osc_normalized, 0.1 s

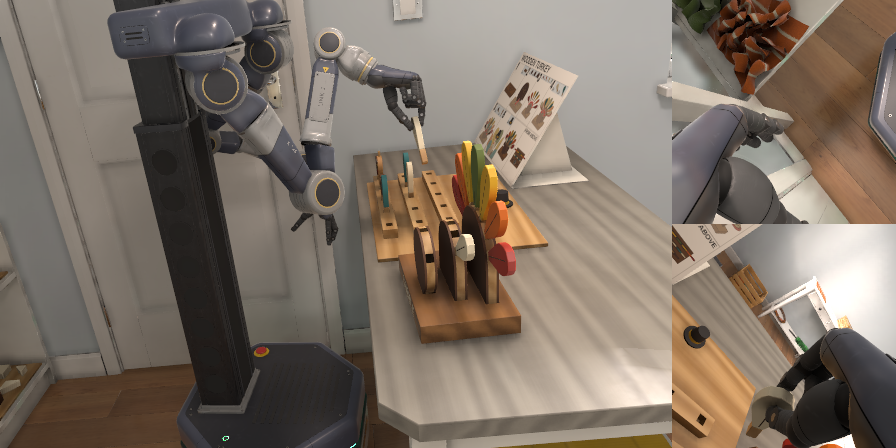R 439 -43 998, 31 -29 -90, 94 23 25, 1, tips 15 34 124, 16 56 125, 7 45 63, -10 43 56, -22 41 51. L 92 360 562, -42 0 -91, -91 0 42, 96, tips 15 12 123, 21 -106 124, 4 -106 125, -13 -107 122, -28 -104 102. Base. Camera 470 -1275 1310, -17 90 -40, 99 13 -11

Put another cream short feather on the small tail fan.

[0.025, -0.140, -0.021, -0.071, -0.001, -0.005, 1.00, 0.000, 0.000, 0.000, 0.000, 0.000, 0.000, 0.000, 0.000, 0.000, 0.000, 0.000, 0.000, 0.000, 0.000, 0.000, 0.000, 0.000, 0.000, 0.000, 0.000, 0.000, -1.00, 0.000, 0.000, 0.000, 0.000, 0.000, 0.000, 0.000, 0.000, 0.000, 0.000, 0.000, 0.000, 0.000, 0.000, 0.000, 0.000, 0.000, 0.000]
